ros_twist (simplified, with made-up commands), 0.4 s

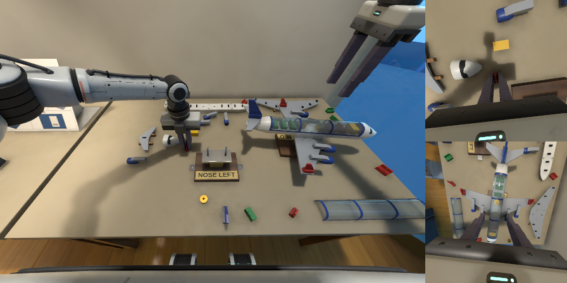R 531 -358 279, 0 1 -100, 99 -11 0, 65. L 522 106 14, -1 0 -100, 0 -100 0, 13. Base. Head 0 49. Camera 148 0 475, 66 0 -75, 0 -100 0

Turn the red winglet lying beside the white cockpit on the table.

right_twist: {linear: {x: 0.000, y: 0.000, z: 0.000}, angular: {x: 0.00, y: 0.00, z: 0.00}}
right_gripper: {position: 0.065}
left_twist: {linear: {x: 0.000, y: 0.000, z: 0.000}, angular: {x: 0.00, y: 0.00, z: 0.00}}
left_gripper: {position: 0.023}
cmd_vel: {linear: {x: 0.000, y: 0.000}, angular: {z: 0.000}}
head: {pan: 0.00, tilt: 0.00}
